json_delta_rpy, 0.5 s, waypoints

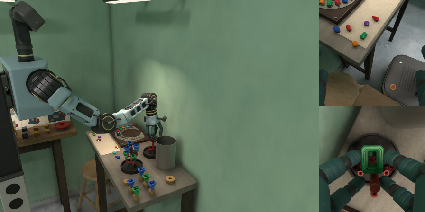R 579 -259 107, 7 -20 -98, -93 -37 1, 22, tips 19 -18 131, 19 20 131, -19 16 130, -19 -16 130. L 312 283 156, 27 -76 -59, -93 -37 5, 112, tips 19 66 131, 19 -66 131, -19 -66 131, -19 66 131. Base. Camera -127 -1200 741, 57 74 -36, 80 -61 2

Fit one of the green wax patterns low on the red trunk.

{"right": {"position": {"x": -1.6, "y": -0.1, "z": -9.3}, "rotation": {"roll": -1.1, "pitch": 1.8, "yaw": -0.5}, "grip": 0.06, "thumb": {"thumb_x": 0.0, "thumb_y": 1.6, "thumb_z": -0.5}, "index": {"index_x": 0.0, "index_y": -3.6, "index_z": -0.2}, "middle": {"middle_x": 0.0, "middle_y": -0.3, "middle_z": -0.1}, "ring": {"ring_x": 0.0, "ring_y": -0.1, "ring_z": -0.1}}, "left": {"position": {"x": 0.1, "y": 0.0, "z": 0.0}, "rotation": {"roll": 0.0, "pitch": -0.1, "yaw": 0.0}}}
